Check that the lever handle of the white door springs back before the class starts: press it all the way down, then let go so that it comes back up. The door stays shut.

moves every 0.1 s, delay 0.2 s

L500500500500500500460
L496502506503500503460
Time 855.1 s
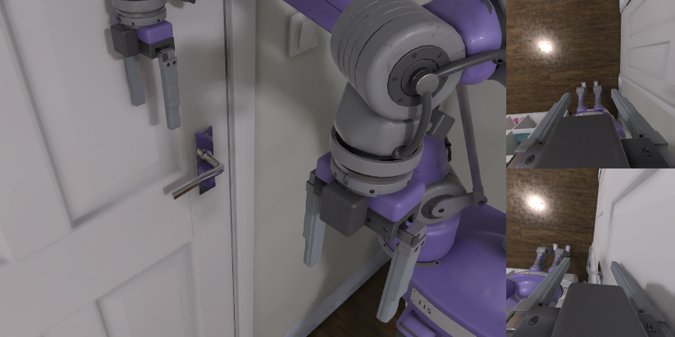C538 R464595405500600500431500572080e552575420 L524596326500600500431500572080e608578352

L490506515508500508460
L483510526512500511460
L478513534514500513460
L474515540515500513460
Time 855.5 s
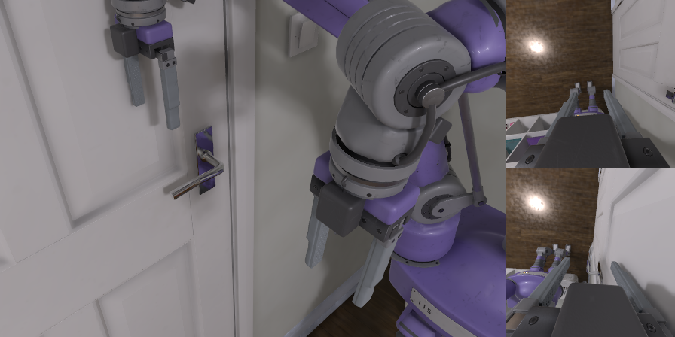C538 R464595405500600500431500572080e552575420 L521598331493599508431489572044e612576352

L473515542515501514500
L472515543515501514500
L472515544515500514500
L472515544515500514500
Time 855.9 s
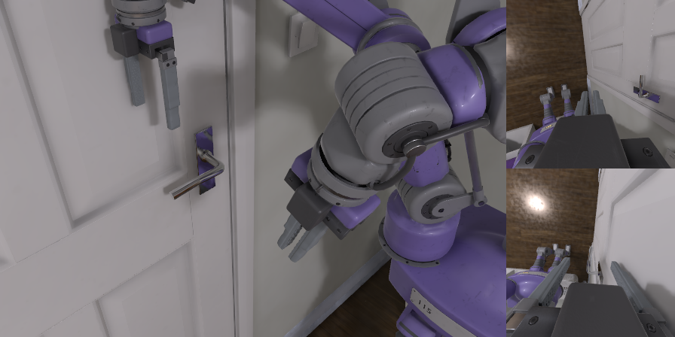C538 R464595405500600500431500572080e552575420 L510605348474592529437461567001e621572355

L472515543515500513500
L473514543515501513500
L473514542515501514500
L473514542514500514500
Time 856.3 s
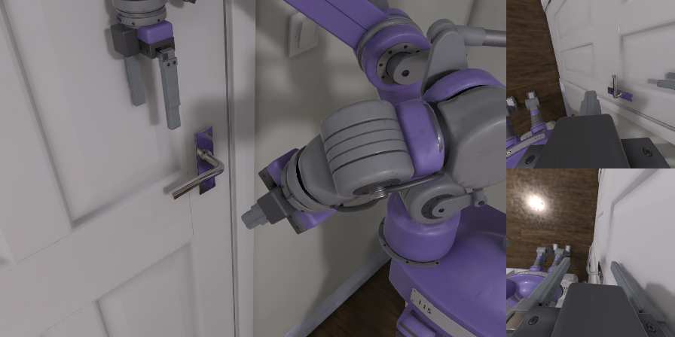C538 R464595405500600500431500572080e552575420 L498611366457577547447436556000e626570356

L473514542514500514500
L473513543515500514500
L473513542515500513500
L474513541515501513500
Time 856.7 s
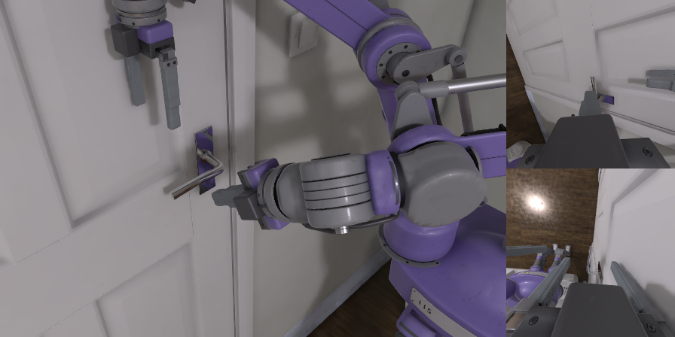C538 R464595405500600500431500572080e552575420 L486617385443555561463416540000e625570357

L474513541514501514500
L476512537514500514500
L480509533515500513500
L484506525514500512500
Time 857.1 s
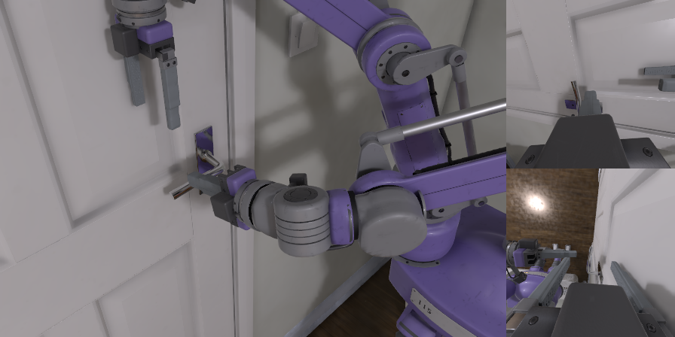C538 R464595405500600500431500572080e552575420 L475623403435528571482404521000e616573358

L488504518512500511500
L493502511508500508500
hold
hold
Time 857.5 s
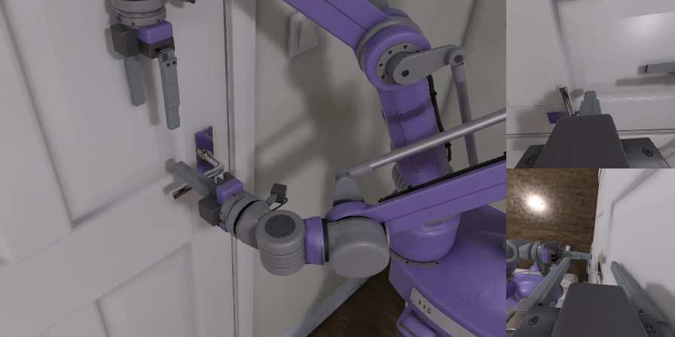C538 R464595405500600500431500572080e552575420 L468625412432502574499400502000e604579360

hold
hold
L495510499
L491519498
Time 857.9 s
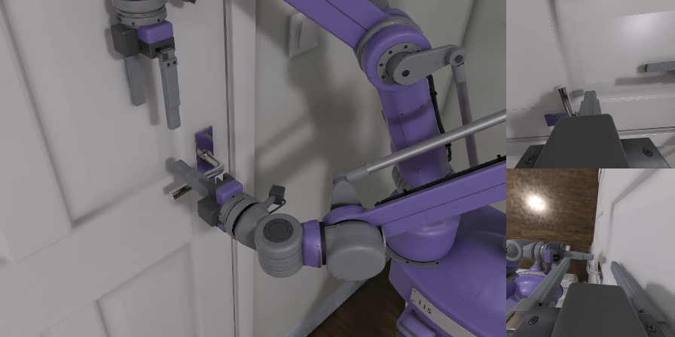C538 R464595405500600500431500572080e552575420 L468625413432500574500400500000e602580360

L493522498
L497521499
L501525501
L503531503
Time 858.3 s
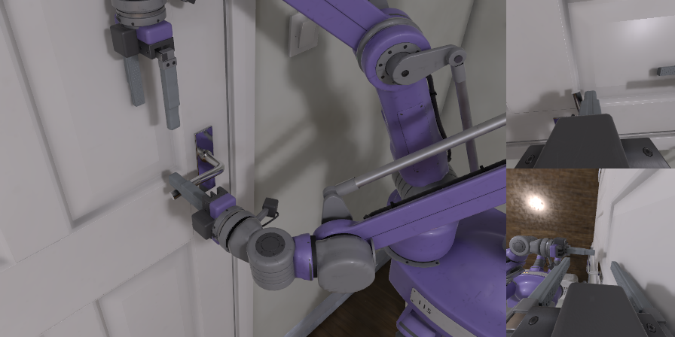C538 R464595405500600500431500572080e552575420 L466633412433500574500400500000e598583360

L506533507
L508531510
L509524511
L507517509
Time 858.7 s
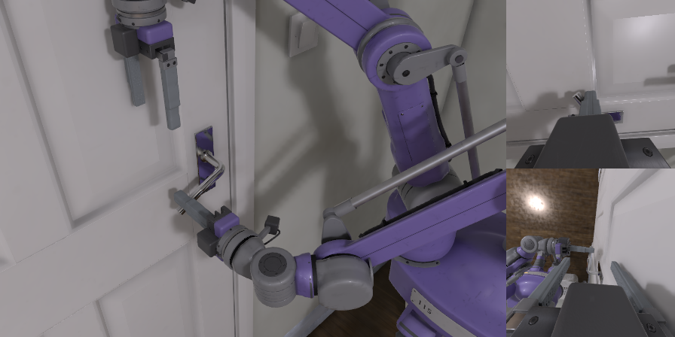C538 R464595405500600500431500572080e552575420 L467644414432499573500400499000e593587361

L506512508
L505509507
hold
hold
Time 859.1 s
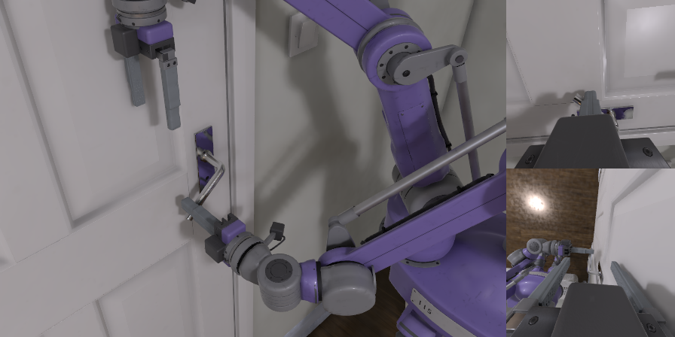C538 R464595404500600500431500572080e552575420 L469649416432499573501400499000e590589362

hold
L499497501
L493486496
L491474494
L492466495
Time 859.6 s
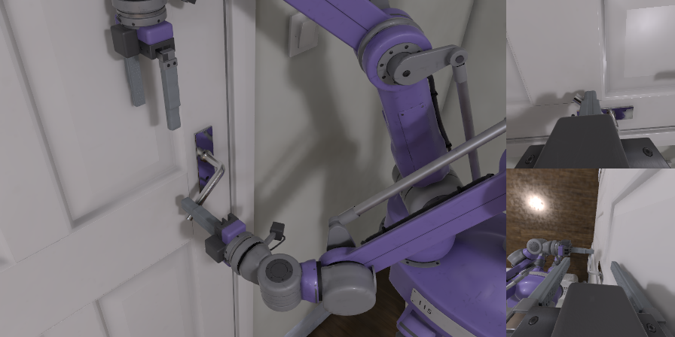C538 R464595404500600500431500572080e552575420 L469648415432499573501400499000e591589362

L496462499
L501461502500501500540
L509467500500501500540
L516475493500500500540
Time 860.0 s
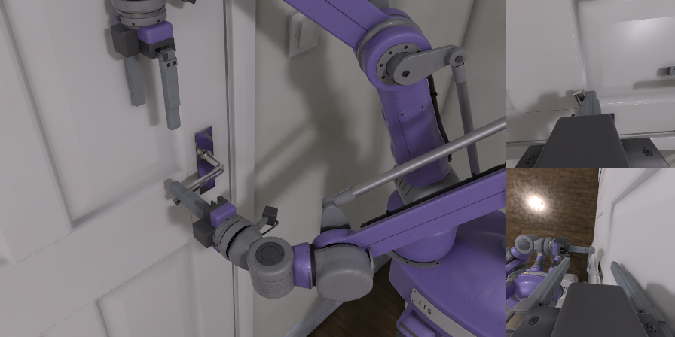C538 R464595405500600500431500572080e552575420 L466634412432500574500400500000e596585361

L525484481500500500540
L531491472500500500540
L533495468500500500539
L531498468
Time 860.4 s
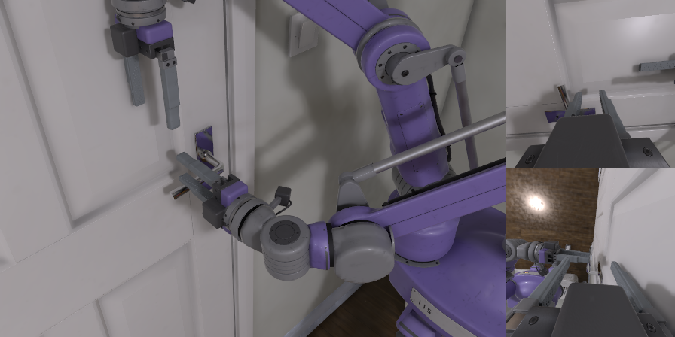C538 R464595405500600500431500572080e552575420 L472623409433500574500400500041e606578359

L525499473
L518500481
L509500490
hold
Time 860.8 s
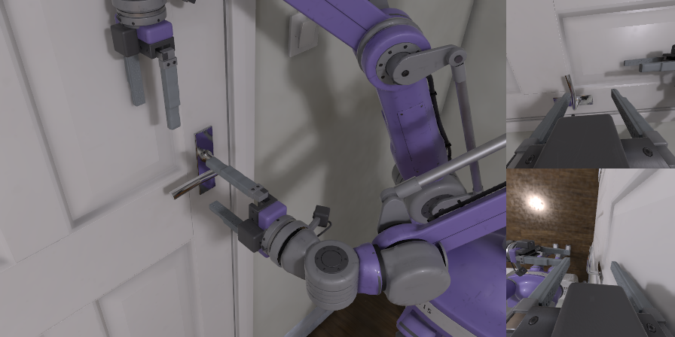C538 R464595405500600500431500572080e552575420 L485622396433501574500400500080e617573356

hold
hold
hold
hold
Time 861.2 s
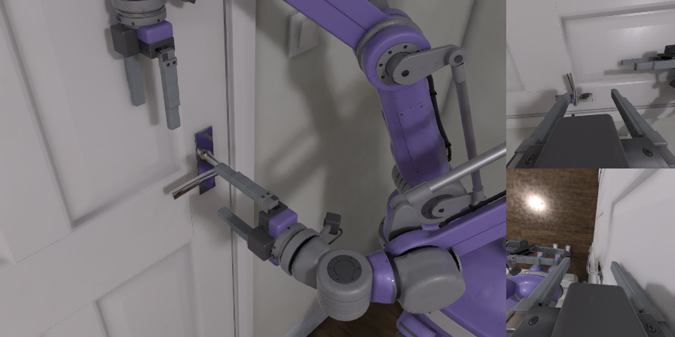C538 R464595405500600500431500572080e552575420 L488622393433500574500400500080e619573356

hold
hold
hold
hold
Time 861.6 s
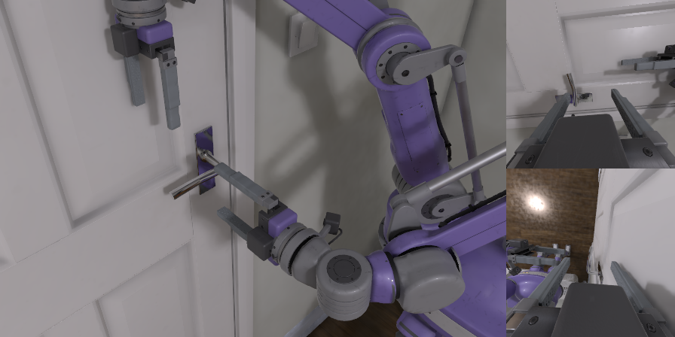C538 R464595405500600500431500572080e552575420 L488622393433500574500400500080e619573356

hold
hold
hold
hold
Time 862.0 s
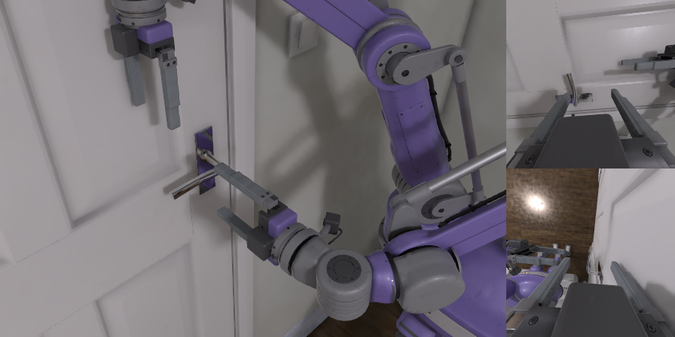C538 R464595405500600500431500572080e552575420 L488622393433500574500400500080e619573356

done
